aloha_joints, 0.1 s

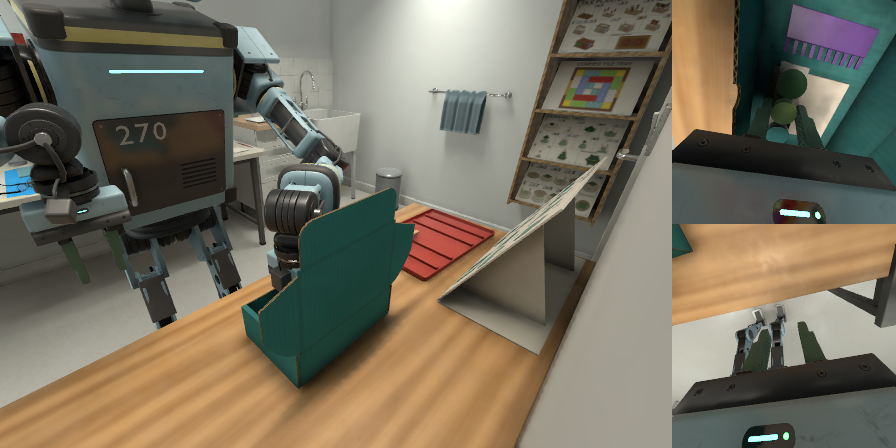R joints 83 55 -76 138 77 -96 81, 312 -209 158, -1 0 -100, 1 -100 0, 38. L joints 69 9 -65 76 50 -96 148, 497 34 31, 1 1 -100, 100 2 1, 33. Torso joints 479. Base. Camera 854 -231 442, -63 63 -45, 71 71 1
[1.210, 0.154, -1.141, 1.322, 0.864, -1.671, 2.585, 0.30, 1.448, 0.953, -1.333, 2.405, 1.347, -1.677, 1.406, 0.35, 0.479, 0.000, 0.000, 0.000]

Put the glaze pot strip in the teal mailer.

[1.206, 0.152, -1.145, 1.313, 0.861, -1.662, 2.572, 0.42, 1.447, 0.953, -1.333, 2.405, 1.347, -1.676, 1.406, 0.35, 0.479, 0.000, 0.000, 0.000]
